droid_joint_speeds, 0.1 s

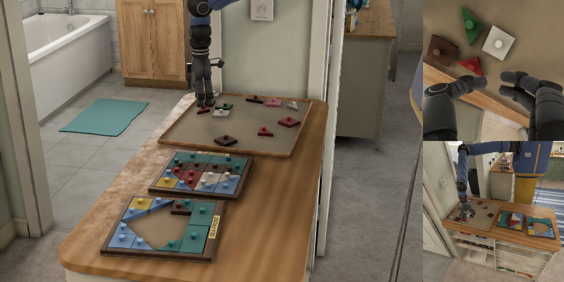R joints 97 56 -123 79 -64 8 2, 783 -622 58, 0 1 -100, -37 93 1, 22, tips 0 -23 159, 15 21 160, -15 22 160. Torso joints 836. Base. Camera 439 1244 777, 15 -90 -42, -99 -16 -2

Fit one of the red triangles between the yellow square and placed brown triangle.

[-0.03, 0.04, -0.02, -0.28, 0.02, 0.14, -0.38, 0.85, 0.000, 0.000, 0.000, 0.000, 0.000, 0.000, 0.000, 0.000, 0.000, -0.001, 0.000, 0.000, 0.00]
